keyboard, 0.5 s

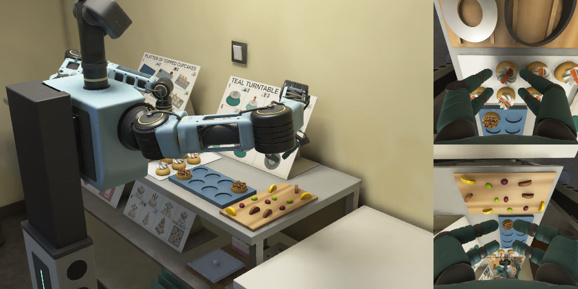R 163 608 1389, -18 96 21, -75 0 -66, 18, tips 19 -17 109, 19 17 109, -19 17 109, -19 -17 109. L -195 708 1740, 0 100 0, 75 0 66, 43, tips 19 30 131, 19 -29 131, -19 -30 131, -19 30 131. Base. Camera 774, -1 37 93, 100 1 0

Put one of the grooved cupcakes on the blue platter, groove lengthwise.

L> d2 f33 w1 z4 thumb 0 1 0 index 0 -2 0 middle 0 -2 0 ring 0 2 0
